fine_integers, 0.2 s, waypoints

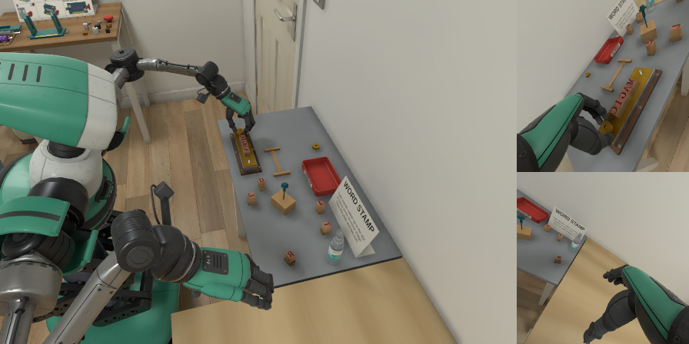R 491 -359 226, 0 0 -100, 100 0 0, 96, tips 15 -12 123, 21 106 124, 4 106 125, -13 107 122, -28 104 102. L 537 303 45, 0 0 -100, -93 35 0, 22, tips 16 -28 124, 24 -65 125, 6 -65 125, -9 -40 60, -21 -40 54. Camera 520 -605 765, 6 69 -72, 99 -10 -1
49066,-35867,22610,-22214,-22210,8,9600,1496,-1204,12306,2111,10565,12424,395,10633,12532,-1254,10668,12163,-2814,10436,10223,53699,30260,4546,17824,-25832,-7,2179,1626,-2824,12420,2410,-6483,12487,617,-6522,12495,-947,-4008,5965,-2145,-3986,5405

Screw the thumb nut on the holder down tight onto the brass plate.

49063,-35886,22604,-22216,-22214,-5,9600,1492,-1200,12307,2112,10562,12425,393,10631,12533,-1256,10666,12164,-2816,10434,10224,53772,30195,4529,22921,-21429,0,2256,1609,-2788,12415,2400,-6545,12461,607,-6602,12478,-949,-4011,5967,-2123,-3985,5421
